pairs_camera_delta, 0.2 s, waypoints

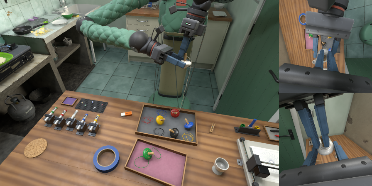R 174 -117 620, 84 48 -26, -46 37 -81, 48. L 165 -155 610, -21 82 53, 53 -36 77, 11. Camera 692, -1 -75 -67

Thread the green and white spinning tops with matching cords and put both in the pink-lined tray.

R: position x=+0 y=-1 z=+0 rotation rx=-0.1 ry=+0.0 rz=+0.0 grip=-10 | L: position x=-1 y=+3 z=+2
